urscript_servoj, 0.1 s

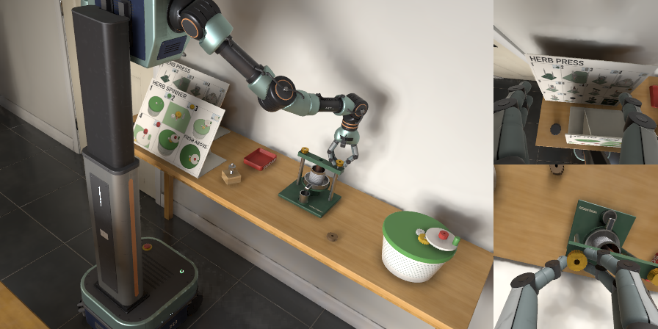R joints 22 45 49 41 -82 -136, 449 -630 981, 0 0 -100, -31 95 0, 21, tips 0 -19 145, 12 19 146, -12 18 146. L joints -3 10 139 7 -106 100, 441 260 1162, 50 2 -87, 5 -100 0, 126, tips 0 75 145, 12 -74 147, -12 -74 147. Torso joints 930. Base. Camera -927 -1119 1862, 70 46 -55, 60 -79 10
servoj([0.3891, 0.7919, 0.8578, 0.7241, -1.4275, -2.3737]) # right
rq_move(213) # right
set_thumb([0.000, -0.019, 0.145]) # right
set_index([0.012, 0.019, 0.146]) # right
set_middle([-0.012, 0.018, 0.146]) # right
servoj([-0.0562, 0.1710, 2.4312, 0.1244, -1.8460, 1.7389]) # left
rq_move(0) # left
set_thumb([0.000, 0.075, 0.145]) # left
set_index([0.012, -0.074, 0.147]) # left
set_middle([-0.012, -0.074, 0.147]) # left
set_torso([0.930])
set_base([0.000, 0.000, 0.0000])

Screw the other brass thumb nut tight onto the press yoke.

servoj([0.3883, 0.7897, 0.8573, 0.7212, -1.4269, -2.3726]) # right
rq_move(243) # right
set_thumb([0.000, -0.009, 0.141]) # right
set_index([0.012, 0.012, 0.144]) # right
set_middle([-0.012, 0.009, 0.144]) # right
servoj([-0.0561, 0.1706, 2.4319, 0.1242, -1.8469, 1.7387]) # left
set_base([0.000, 0.000, -0.0002])
